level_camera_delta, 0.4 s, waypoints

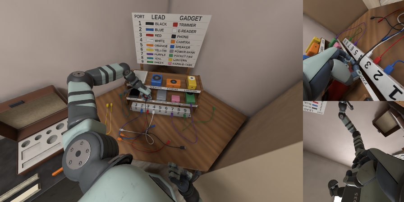R 110 457 64, 7 -99 10, -88 -2 48, 14, tips 15 21 91, 14 58 92, 6 36 62, -9 34 55. L -34 558 489, 6 100 -5, -96 7 26, 0, tips 17 -31 90, 16 -47 91, 5 -37 53, -9 -36 47. Base. Head 40 49. Camera 1469, 0 76 65, 100 0 0

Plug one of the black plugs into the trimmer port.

R500500501500500500501t501499500i500499500m500500500r500500499 L501500508501503499500t501478483i505521482m500500500r500500500 B500500500 E500500
